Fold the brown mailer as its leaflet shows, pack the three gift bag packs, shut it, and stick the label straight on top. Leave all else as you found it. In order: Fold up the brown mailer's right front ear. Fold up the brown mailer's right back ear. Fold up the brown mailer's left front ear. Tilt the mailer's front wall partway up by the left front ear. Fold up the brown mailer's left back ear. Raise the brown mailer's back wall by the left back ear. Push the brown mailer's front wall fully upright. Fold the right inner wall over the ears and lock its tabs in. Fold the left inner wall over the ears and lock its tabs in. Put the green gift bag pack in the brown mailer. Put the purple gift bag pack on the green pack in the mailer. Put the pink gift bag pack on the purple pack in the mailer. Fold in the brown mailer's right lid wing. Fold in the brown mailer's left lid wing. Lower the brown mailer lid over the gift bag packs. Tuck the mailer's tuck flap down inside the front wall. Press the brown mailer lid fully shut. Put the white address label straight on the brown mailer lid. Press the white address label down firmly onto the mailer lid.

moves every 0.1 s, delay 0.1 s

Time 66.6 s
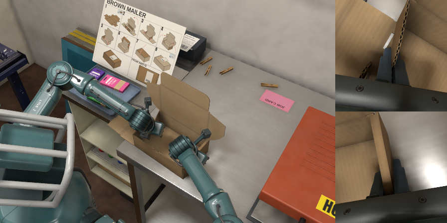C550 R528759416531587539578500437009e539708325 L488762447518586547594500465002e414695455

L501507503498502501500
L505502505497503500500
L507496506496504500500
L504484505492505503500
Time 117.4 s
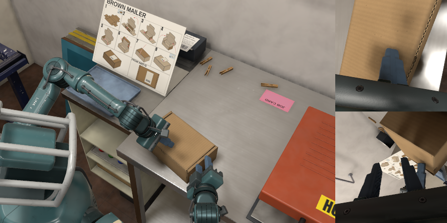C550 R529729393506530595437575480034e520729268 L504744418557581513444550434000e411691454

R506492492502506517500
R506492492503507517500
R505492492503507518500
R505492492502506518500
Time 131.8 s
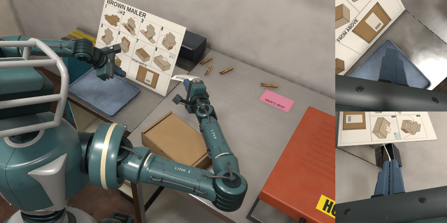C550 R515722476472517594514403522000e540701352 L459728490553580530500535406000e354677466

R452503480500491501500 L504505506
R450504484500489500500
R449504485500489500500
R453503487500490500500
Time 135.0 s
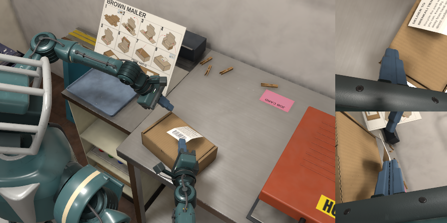C550 R513727412498510599526404510000e506711283 L504730447562579500458533415000e399680472

R498505500503501503500e494515500
R499505500503501503500e496509500
R500505500503501503500e498506500
R501503500502501502500e499503500
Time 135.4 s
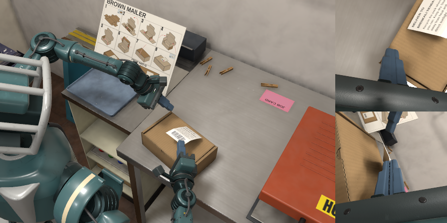C550 R512729412499505600531405505000e503718283 L503730447562579500458533415000e399680472

hold
hold
hold
R498505500500499500500e503494500 L511503490
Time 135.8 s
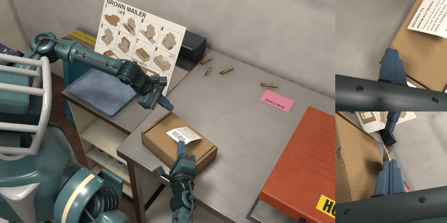C550 R512730412500503600532405503000e503719283 L503730447562579500458533415000e399680472

R498509499e506490501 L522505480
R499512497498500499500e505489501 L527507475500499500500
R497513496497500497500 L528507474
R495513496496498495500 L528507474
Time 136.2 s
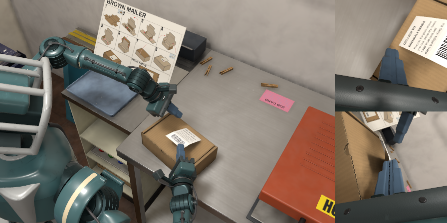C550 R512734411499505600531405505000e505716283 L513732439561579501459533415000e407681467

R496514497495498495500 L527509475500499500500
R498515498494498495500 L523514478
R499513498495498495500 L517519483e517509483
R499509499496498496500 L510519490
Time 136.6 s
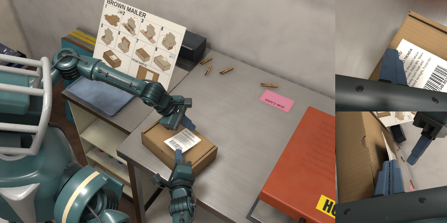C550 R510740410497512599524404513000e506713283 L523737428561579501460532414000e419685457

L503515497
L500512500
L499511500
L500508500
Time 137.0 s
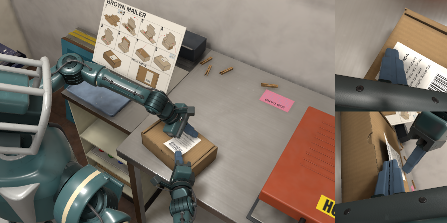C550 R510741410496515599521403516000e507711283 L525743427562579501460533414000e422688455

hold
hold
R500499500500500501512 L500508500
R500498500 L500509500
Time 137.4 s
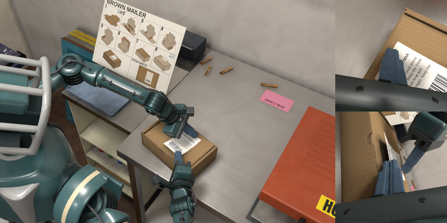C550 R510741410496515599521403515000e507711284 L525743427562578501460533414000e422688455

R500498500500500500500
R500499498
R503498490
R506497481
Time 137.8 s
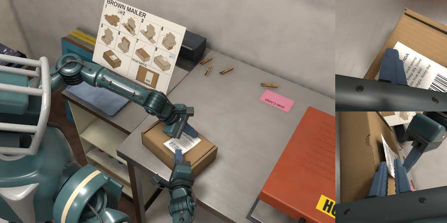C550 R510740409496515599521403515012e507710283 L525743427563578501460533414000e422688455

R511495475
R515492472500500500540 L500508500
R521487469500500500540 L500501500
R526480467500500500540 L498493499
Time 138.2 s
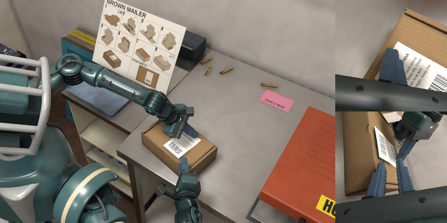C550 R515737397496515599521403516023e501699278 L525743427562578501460533414000e422689455

R528472471499500499540 L488491488
R526466478498499498540 L477494477e492483505
R517476488499499499540 L480502482
R507491496500500500540 L492509493
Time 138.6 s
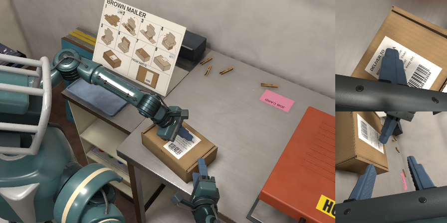C550 R526724386495518598519404518059e493684274 L519741421562579501460533415000e420685456

R502499501500501500540 L500512499500500500500
R501500501500501500538 L501511500
L499509500
L499507500
